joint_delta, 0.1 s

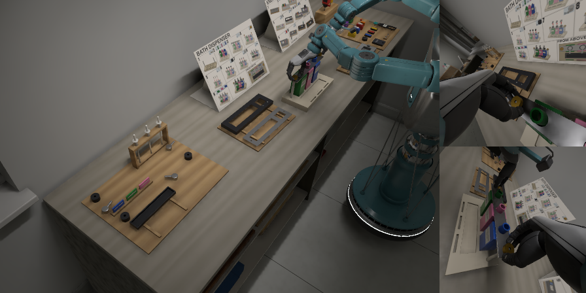R joints 108 34 -110 89 -96 40 -158, 592 -112 155, 0 0 -100, 79 62 0, 22, tips 15 28 125, 24 64 126, 7 65 126. L joints 95 10 -91 63 52 -95 101, 645 131 155, 0 0 -100, -66 -76 0, 22, tips 15 -28 124, 24 -65 126, 7 -65 126. Torso joints 285. Base. Camera 378 1563 1139, 29 -64 -72, -91 -42 1

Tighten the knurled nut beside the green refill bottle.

R514488484545355555769484t501511497i499496499m499494498 L500566497596489579398482t502480494i498510497m499509496 B500500500
